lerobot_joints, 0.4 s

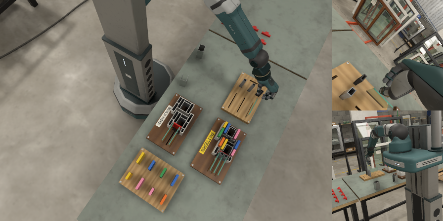R joints 98 82 42 19 -10, -31 -765 983, -11 0 -99, 1 -100 0, 12, tips 15 33 125, 21 60 125, 5 61 126. Torso joints 862. Base. Camera -655 -586 1960, 29 16 -94, 53 -85 2
{"j1.pos": 97.6, "j2.pos": 81.7, "j3.pos": 41.9, "j4.pos": 18.9, "j5.pos": -10.0, "grip.pos": 13, "thumb_x.pos": 15.0, "thumb_y.pos": 33.0, "thumb_z.pos": 124.6, "index_x.pos": 20.8, "index_y.pos": 60.5, "index_z.pos": 125.5, "middle_x.pos": 4.5, "middle_y.pos": 60.5, "middle_z.pos": 125.6, "t1.pos": 861.5, "forward.pos": 0.0, "left.pos": 0.0, "turn_left.pos": 0.0}

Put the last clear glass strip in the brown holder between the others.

{"j1.pos": 98.2, "j2.pos": 85.5, "j3.pos": 37.7, "j4.pos": 19.3, "j5.pos": -10.3, "grip.pos": 21, "thumb_x.pos": 14.9, "thumb_y.pos": 29.0, "thumb_z.pos": 124.6, "index_x.pos": 20.8, "index_y.pos": 64.5, "index_z.pos": 125.5, "middle_x.pos": 4.5, "middle_y.pos": 64.5, "middle_z.pos": 125.6, "t1.pos": 861.5, "forward.pos": -0.5, "left.pos": 0.0, "turn_left.pos": 0.0}
